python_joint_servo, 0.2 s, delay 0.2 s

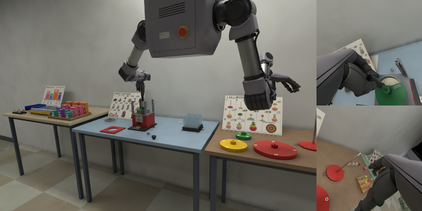R joints 5 12 122 146 92 -150, 480 -354 354, 5 -39 -92, 70 -64 30, 96, tips 15 -12 123, 26 105 124, 5 106 125, -16 106 122, -40 102 103. L joints 10 49 71 28 -53 33, 481 700 294, 2 3 -100, -76 -65 -3, 13, tips 15 -31 124, 22 -59 125, 5 -59 125, -12 -43 55, -28 -40 51. Torso joints 694. Base. Camera -755 -440 524, 77 61 -20, 61 -79 -4
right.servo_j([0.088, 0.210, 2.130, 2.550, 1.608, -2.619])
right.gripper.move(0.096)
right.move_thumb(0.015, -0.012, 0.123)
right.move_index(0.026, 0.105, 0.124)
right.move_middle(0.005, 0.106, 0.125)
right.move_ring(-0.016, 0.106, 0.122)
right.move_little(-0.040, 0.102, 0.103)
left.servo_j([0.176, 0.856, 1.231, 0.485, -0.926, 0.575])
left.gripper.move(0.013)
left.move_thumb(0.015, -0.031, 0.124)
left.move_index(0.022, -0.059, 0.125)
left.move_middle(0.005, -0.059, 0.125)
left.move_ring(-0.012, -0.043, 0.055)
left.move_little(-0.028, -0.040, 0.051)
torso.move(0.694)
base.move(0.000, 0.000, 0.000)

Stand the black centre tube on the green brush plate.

left.servo_j([0.212, 0.792, 1.123, 0.447, -0.852, 0.527])
left.gripper.move(0.000)
left.move_thumb(0.017, -0.050, 0.117)
left.move_index(0.021, -0.049, 0.121)
left.move_middle(0.005, -0.049, 0.120)
left.move_little(-0.028, -0.041, 0.051)
